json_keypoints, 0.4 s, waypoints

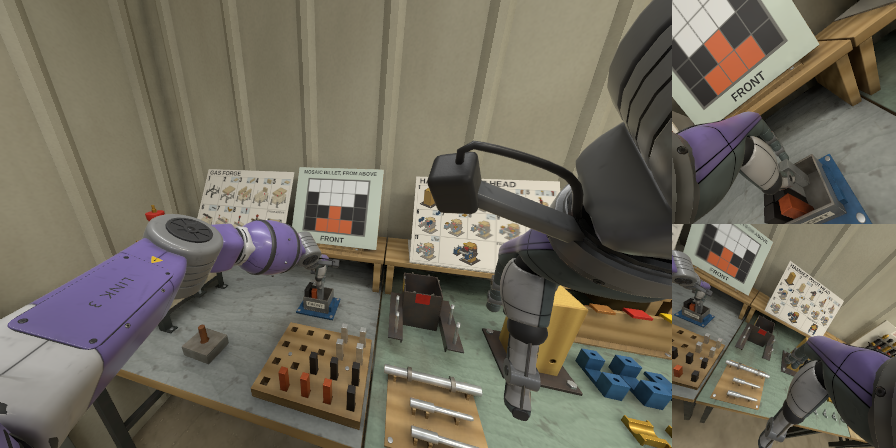R 409 -17 1103, 0 0 -100, 100 0 0, 96, tips 15 -12 123, 21 106 124, 4 106 125, -13 107 122. L 718 398 840, 8 6 -99, -94 -32 -10, 8, tips 14 -30 124, 16 -61 126, 7 -45 64, -10 -43 56. Base. Camera 188 46 1279, 82 46 -34, 49 -87 0
{"right": {"points": [408.6, -17.3, 1222.5, 350.5, -17.3, 1102.5, 466.5, -17.4, 1102.5], "thumb": [15.0, -12.1, 123.1], "index": [21.1, 105.7, 124.2], "middle": [3.9, 106.3, 125.3], "ring": [-12.5, 106.7, 121.6]}, "left": {"points": [707.7, 391.1, 959.1, 704.6, 393.7, 838.3, 731.0, 402.7, 841.1], "thumb": [14.1, -30.3, 123.8], "index": [15.6, -61.5, 125.6], "middle": [6.7, -45.1, 64.0], "ring": [-10.2, -42.6, 55.8]}, "base": [0.0, 0.0, 0.000]}

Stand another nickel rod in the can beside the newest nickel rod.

{"right": {"points": [408.0, -17.5, 1223.0, 350.0, -17.5, 1103.0, 466.0, -17.6, 1103.0], "thumb": [14.9, -12.0, 123.1]}, "left": {"points": [703.4, 388.6, 979.1, 697.9, 390.5, 858.1, 729.0, 401.0, 861.3], "thumb": [15.1, -27.3, 124.8], "index": [14.7, -66.8, 124.9], "middle": [6.7, -42.5, 71.1], "ring": [-10.2, -40.6, 64.6]}, "base": [-0.4, 0.0, 0.000]}
